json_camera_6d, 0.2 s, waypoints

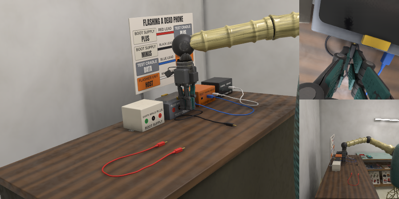R 149 20 1337, 10 97 23, 66 -24 71, 10. Base. Camera 400, -8 -97 -24
{"arm": {"position": [0.149, 0.020, 1.337], "rotation": [-0.741, -0.086, 0.666, 0.665, -0.235, 0.709], "gripper": 0.010}, "base": [0.000, 0.000, 0.000]}

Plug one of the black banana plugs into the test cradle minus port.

{"arm": {"position": [0.146, 0.019, 1.341], "rotation": [-0.741, -0.090, 0.666, 0.665, -0.237, 0.708], "gripper": 0.000}, "base": [0.000, 0.000, 0.000]}
